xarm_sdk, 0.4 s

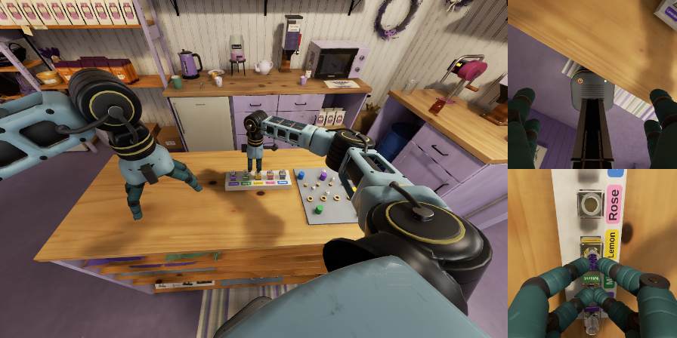R 539 -315 100, -3 6 -100, -86 51 5, 5, tips 19 -9 131, 19 12 131, -19 6 131, -19 -6 131. L 409 8 313, 0 0 -100, 0 -100 0, 112, tips 19 66 131, 19 -66 131, -19 -66 131, -19 66 131. Head -33 47. Camera 112 -37 637, 57 -37 -73, -54 -84 0
right.set_servo_cartesian([539.4, -314.9, 100.3, 176.9, 2.2, -120.8])
right.set_gripper_position(36)
right.move_thumb(18.6, -9.0, 130.9)
right.move_index(18.6, 11.9, 130.8)
right.move_middle(-18.6, 6.5, 131.5)
right.move_ring(-18.6, -5.6, 131.2)
left.set_servo_cartesian([408.9, 8.0, 312.9, -180.0, -0.2, 0.0])
left.set_gripper_position(850)
left.move_thumb(18.6, 66.1, 131.0)
left.move_index(18.6, -66.1, 131.0)
left.move_middle(-18.6, -66.1, 131.0)
left.move_ring(-18.6, 66.1, 131.0)
head.move(-32.9, 47.1)

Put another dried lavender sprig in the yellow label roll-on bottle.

right.set_servo_cartesian([539.4, -314.9, 99.8, 177.0, 2.2, -120.8])
right.set_gripper_position(41)
right.move_thumb(18.6, -10.5, 130.9)
right.move_index(18.6, 12.5, 130.8)
right.move_middle(-18.6, 7.0, 131.5)
right.move_ring(-18.6, -7.2, 131.3)
left.set_servo_cartesian([409.1, 8.1, 312.8, -179.9, -0.2, 0.1])
